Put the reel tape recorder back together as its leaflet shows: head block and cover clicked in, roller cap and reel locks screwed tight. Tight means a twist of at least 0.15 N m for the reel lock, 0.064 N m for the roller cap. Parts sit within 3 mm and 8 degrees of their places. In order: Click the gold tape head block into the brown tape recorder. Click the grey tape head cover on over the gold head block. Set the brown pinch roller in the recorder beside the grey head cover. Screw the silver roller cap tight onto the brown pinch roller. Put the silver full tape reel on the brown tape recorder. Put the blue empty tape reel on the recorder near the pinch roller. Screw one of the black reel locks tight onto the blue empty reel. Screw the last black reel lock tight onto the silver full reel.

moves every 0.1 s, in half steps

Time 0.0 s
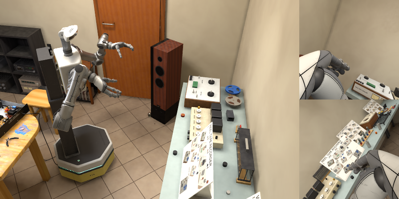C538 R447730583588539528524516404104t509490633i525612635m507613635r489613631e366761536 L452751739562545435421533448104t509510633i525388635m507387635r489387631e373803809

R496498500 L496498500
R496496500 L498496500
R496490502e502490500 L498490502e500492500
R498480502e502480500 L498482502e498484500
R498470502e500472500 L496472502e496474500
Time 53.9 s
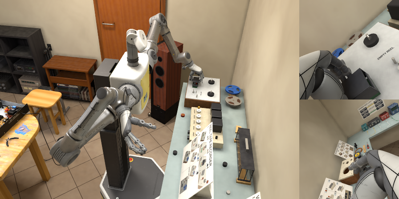C538 R495689431587539471462516409104t509490633i525612635m507613635r489613631e401720440 L594790687502599510402500522042t514479634i526421635m507421635r489453560e515677717

Lt500478495
L498496500t500478495
Lt500478495
Lt500478495
L498500502t500478495
L496502500500500498500t500478495
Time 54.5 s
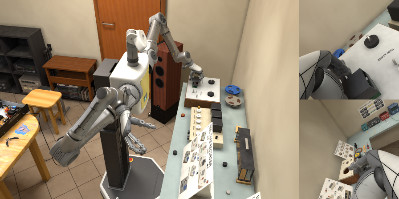C538 R495689431587539471462516409104t509490633i525612635m507613635r489613631e401720440 L594789687502599510402500522042t514479634i526421635m507421635r489453560e515676717

L496508500t500478495
L496512500500502498500t500478495
L496514500t500478495
L498512500t500478495
L498508500t500478495
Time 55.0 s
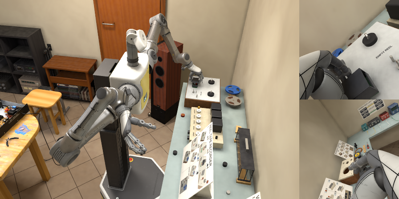C538 R494689431587539471462516409104t509490633i525612635m507613635r489613631e401720440 L593791687504599510403501523042t514479634i526421635m507421635r489453560e516678717

L498504500t500478495
L498500500t500478495
Lt500478495
Lt500478495
L498500500t502467491i499516496m499515495
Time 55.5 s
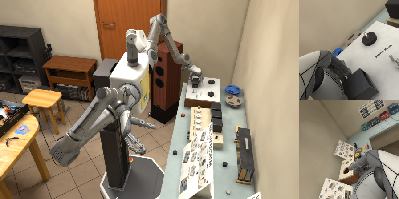C538 R495689431587539471462516409104t509490633i525612635m507613635r489613631e401720440 L593792687504599510403501523042t514479634i526421635m507421635r489453560e516678718

L498504500t503458485i498521494m499520493
L498510500t503458485i498522494
L498512500t504457484i497523493m500522492
L498514500t503457484
L498520500t503457484
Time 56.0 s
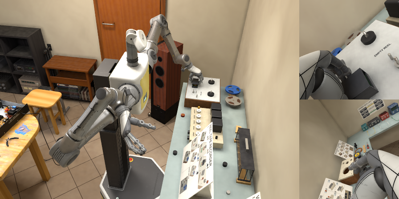C538 R494689430587539471462516409104t509490633i525612635m507613635r489613631e401720440 L593794687504599510403502523040t514478634i526421635m507421635r489453560e517680718

L498524500500500500500t503457484
L498526502t505457484
L500528502t505457484
Lt505457484
L500524502t505457484
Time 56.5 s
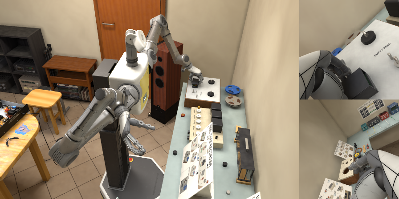C538 R494689430587539471462517409104t509490633i525612635m507613635r489613631e401720441 L593794687505599511403502523040t514478634i526421635m507421635r489453560e518680718

L498516502t505457484
L498508502t505457484
L500500500t505457484
L498498500t505457484
L498498500t505457484
